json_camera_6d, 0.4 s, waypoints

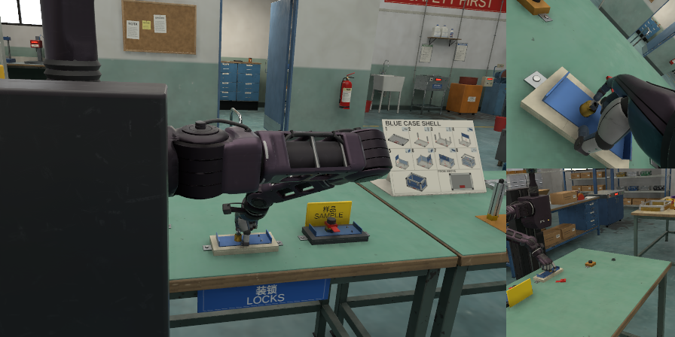R -32 191 1019, -9 96 28, -25 -29 92, 29, tips 13 13 92, 13 70 92, 5 38 53, -9 36 47, -18 35 43. Base. Camera 504, 5 -95 -30
{"arm": {"position": [-0.032, 0.191, 1.019], "rotation": [-0.965, -0.011, -0.263, -0.248, -0.294, 0.923], "gripper": 0.029, "thumb": [0.013, 0.013, 0.092], "index": [0.013, 0.070, 0.092], "middle": [0.005, 0.038, 0.053], "ring": [-0.009, 0.036, 0.047], "little": [-0.018, 0.035, 0.043]}, "base": [0.000, 0.000, 0.000]}

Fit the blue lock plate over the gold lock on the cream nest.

{"arm": {"position": [-0.032, 0.191, 1.019], "rotation": [-0.965, -0.012, -0.262, -0.248, -0.293, 0.923], "gripper": 0.030, "thumb": [0.012, 0.011, 0.092], "index": [0.013, 0.072, 0.095], "middle": [0.005, 0.038, 0.053], "ring": [-0.009, 0.036, 0.047], "little": [-0.018, 0.035, 0.044]}, "base": [0.000, 0.000, 0.000]}
